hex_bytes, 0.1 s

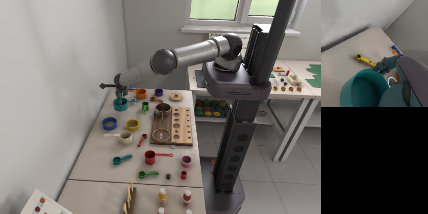R -241 750 1081, 0 100 0, -23 0 97, 84, tips 15 -3 125, 23 96 125, 6 97 125, -11 42 56, -22 42 51. Base. Camera 845, 1 59 81, 100 -2 0

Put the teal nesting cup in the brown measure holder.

77D7017857FF8016D0474800800800800800800800800800800800800800800800800800800
